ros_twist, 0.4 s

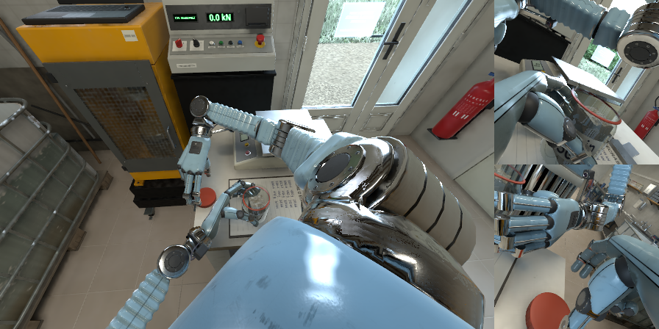R 405 -217 77, -3 3 -100, -50 87 4, 99, tips 16 31 129, 26 146 128, 7 146 127, -10 63 72, -20 60 62. L 229 -268 92, -71 -61 -36, -61 78 -11, 79, tips 16 -40 128, 25 -136 128, 6 -135 128, -11 -132 123, -28 -134 107. Camera 75 -60 582, 42 -49 -76, -76 -65 0

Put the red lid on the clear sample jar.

right_twist: {linear: {x: 0.001, y: -0.002, z: -0.002}, angular: {x: 0.00, y: 0.00, z: 0.00}}
right_gripper: {position: 0.099}
right_thumb: {thumb_x: 0.000, thumb_y: 0.000, thumb_z: 0.000}
right_index: {index_x: 0.000, index_y: 0.000, index_z: 0.000}
right_middle: {middle_x: 0.000, middle_y: 0.000, middle_z: 0.000}
right_ring: {ring_x: 0.000, ring_y: 0.000, ring_z: 0.000}
right_little: {little_x: 0.000, little_y: 0.000, little_z: 0.000}
left_twist: {linear: {x: 0.002, y: -0.018, z: 0.003}, angular: {x: 0.00, y: 0.07, z: -0.01}}
left_gripper: {position: 0.064}
left_thumb: {thumb_x: 0.000, thumb_y: 0.000, thumb_z: 0.000}
left_index: {index_x: 0.000, index_y: 0.000, index_z: 0.000}
left_middle: {middle_x: 0.000, middle_y: 0.000, middle_z: 0.000}
left_ring: {ring_x: 0.000, ring_y: 0.000, ring_z: 0.000}
left_little: {little_x: 0.000, little_y: 0.000, little_z: 0.000}
